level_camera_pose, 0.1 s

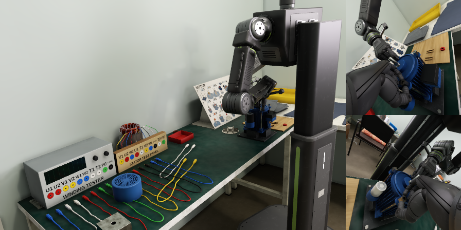R 435 459 1585, 1 99 -10, 12 -11 -99, 8, tips 14 25 91, 15 54 92, 5 36 62, -8 34 55, -18 33 50. L 437 459 1454, -1 99 10, 7 10 -99, 8, tips 14 -25 90, 15 -54 92, 5 -37 62, -8 -33 55, -18 -33 50. Base. Camera 627, -2 29 96, 100 8 0
R609615646501599490512489401008t500500500i500500500m500500500r500500500l500500500 L609615613499599510507510401008t500500500i500500500m500500500r500500500l500500500 B500500500

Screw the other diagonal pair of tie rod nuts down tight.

R609615647497599490466489407004t501500500i501495500 L609615613499599510506510401002t500496500i500504500
